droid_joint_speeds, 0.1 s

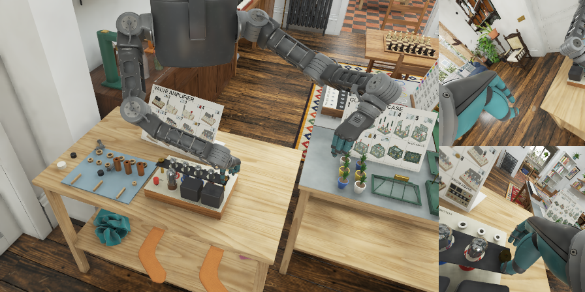R joints 45 6 -77 67 83 -72 -85, 376 93 954, 0 -1 -100, -71 70 0, 47, tips 16 12 125, 24 74 125, 6 74 125, -10 40 66. L joints 61 42 -30 61 84 -89 -54, 652 371 1289, 2 -5 -100, -49 87 -5, 4, tips 15 -33 124, 16 -61 125, 7 -43 74, -10 -40 66. Torso joints 596. Base. Camera 1348 -143 1936, -76 15 -63, 17 98 3

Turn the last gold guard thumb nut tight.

[-0.03, 0.10, 0.00, 0.12, -0.01, 0.00, 0.02, 0.68, 0.003, 0.015, 0.000, 0.000, 0.000, 0.000, 0.000, 0.000, 0.000, 0.000, 0.000, 0.000, -0.01, 0.00, 0.00, 0.01, 0.00, 0.00, 0.01, 0.95, 0.000, 0.000, 0.000, 0.000, 0.000, 0.000, 0.000, 0.000, 0.000, 0.000, 0.000, 0.000, 0.000, 0.000, 0.000, 0.00]
